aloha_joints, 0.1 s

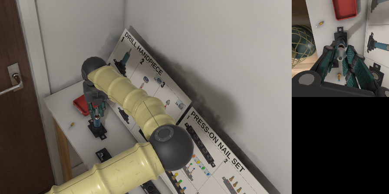R joints 111 32 60 109 102 68 -160, 692 -66 140, 0 0 -100, 77 -64 0, 22. Torso joints 699. Camera -33 -706 1505, 52 31 -80, 58 -81 7
[1.942, 0.565, 1.051, 1.903, 1.780, 1.179, -2.800, 0.20, 0.699]

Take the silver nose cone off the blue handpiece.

[1.975, 0.577, 1.046, 1.946, 1.793, 1.181, -2.639, 0.00, 0.699]
